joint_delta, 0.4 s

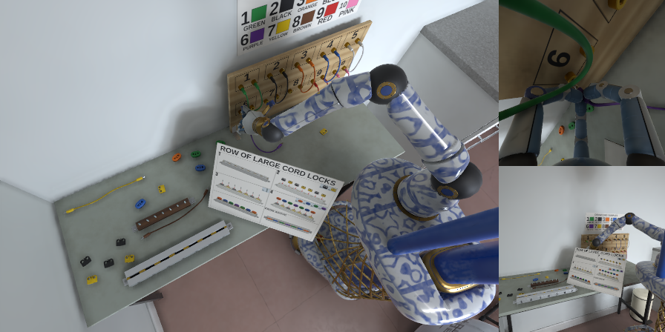R joints -31 58 34 89 -105 49 -65, 546 456 142, 71 14 -69, -67 -15 -72, 5, tips 0 -8 129, 11 5 133, -11 5 133. Torso joints 587. Base. Camera -20 644 1016, 38 -15 -91, -29 -96 4

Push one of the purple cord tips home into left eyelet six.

R508506500482516485467495t500502499i491496494m509496493 B500500500
